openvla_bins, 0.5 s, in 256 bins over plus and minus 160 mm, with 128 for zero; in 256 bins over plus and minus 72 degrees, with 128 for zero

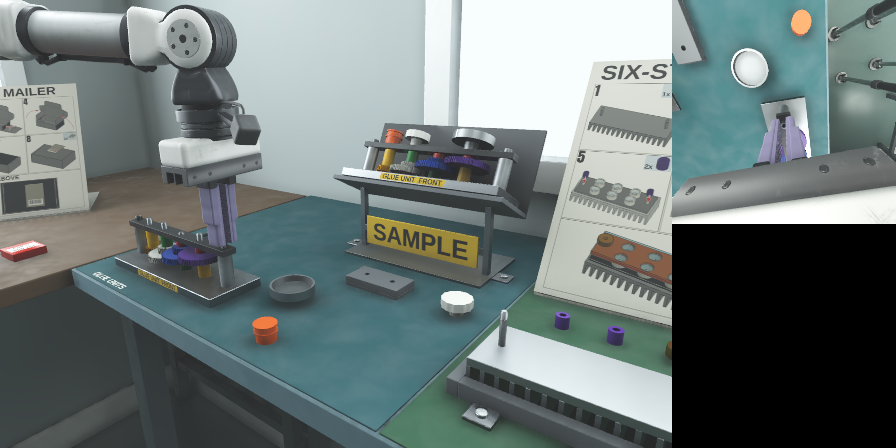R -139 12 595, 4 95 30, -60 27 -75, 8. Base. Camera 269, -4 -95 -30

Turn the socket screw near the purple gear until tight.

128 128 128 132 224 158 0 128 128 128
